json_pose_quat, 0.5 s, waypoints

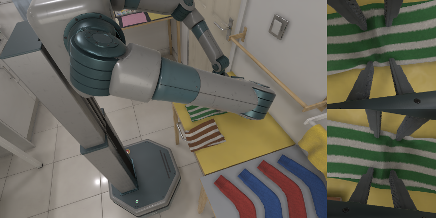R 589 -7 777, 0 24 -97, 100 -1 0, 36. L 593 86 777, 0 0 -100, -100 1 0, 36. Base. Camera 132 -585 1641, 12 63 -77, 95 -30 -9
{"right": {"position": [0.589, -0.007, 0.777], "rotation": [0.087, -0.706, -0.698, -0.087], "gripper": 0.036}, "left": {"position": [0.593, 0.086, 0.777], "rotation": [0.001, -0.704, 0.710, 0.002], "gripper": 0.036}, "base": [0.000, 0.000, 0.000]}

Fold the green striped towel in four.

{"right": {"position": [0.589, -0.009, 0.774], "rotation": [0.084, -0.706, -0.698, -0.088], "gripper": 0.026}, "left": {"position": [0.593, 0.088, 0.769], "rotation": [-0.002, -0.703, 0.711, -0.003], "gripper": 0.025}}
